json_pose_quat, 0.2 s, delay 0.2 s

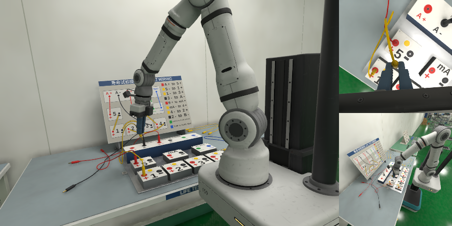R 277 -369 196, 13 -13 -98, -74 -67 -1, 10. Base. Camera 478 441 421, -38 -91 -19, -91 40 -7
{"arm": {"position": [0.277, -0.369, 0.196], "rotation": [0.033, 0.911, -0.403, 0.085], "gripper": 0.010}, "base": [0.000, 0.000, 0.000]}

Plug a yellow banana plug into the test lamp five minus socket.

{"arm": {"position": [0.245, -0.386, 0.190], "rotation": [0.067, 0.926, -0.306, 0.211], "gripper": 0.000}}
